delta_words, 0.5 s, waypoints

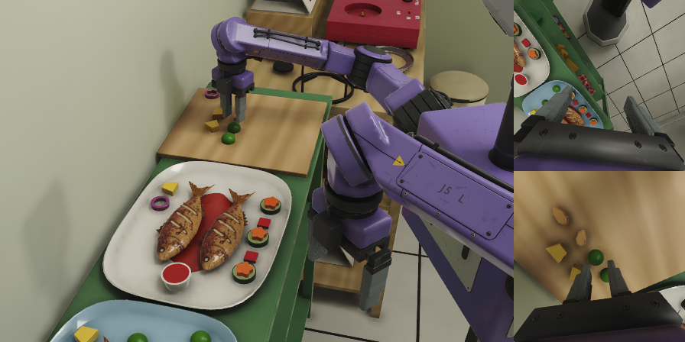R -61 777 1256, 0 100 -1, 83 -1 -56, 31. L 112 578 533, 0 100 0, 56 0 -83, 94. Base. Camera 844, 0 61 79, 100 0 0

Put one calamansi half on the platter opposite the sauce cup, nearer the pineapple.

R left 2 down 8 away 12 tipaway 0 L right 0 B500500500
